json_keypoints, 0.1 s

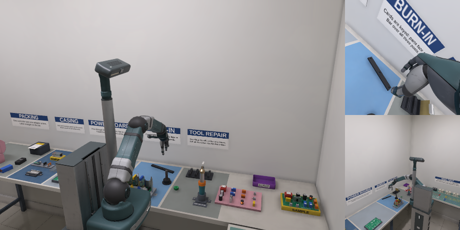R 10 708 182, 0 0 -100, -5 100 0, 34, tips 16 13 124, 16 80 125, 7 43 74. Base. Camera 647 -867 969, -33 90 -29, 94 33 -3
{"arm": {"points": [9.8, 708.1, 302.0, 11.3, 680.9, 182.0, 8.6, 734.8, 181.9], "thumb": [15.5, 12.9, 124.2], "index": [15.6, 80.5, 125.4], "middle": [6.6, 43.2, 73.9]}, "base": [0.0, 0.0, 0.000]}

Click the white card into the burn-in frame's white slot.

{"arm": {"points": [9.8, 708.1, 301.9, 11.2, 680.8, 182.0, 8.5, 734.9, 181.9], "thumb": [15.6, 12.4, 124.2], "index": [15.6, 80.6, 125.3], "middle": [6.6, 44.0, 73.3]}, "base": [57.5, 0.0, -0.001]}
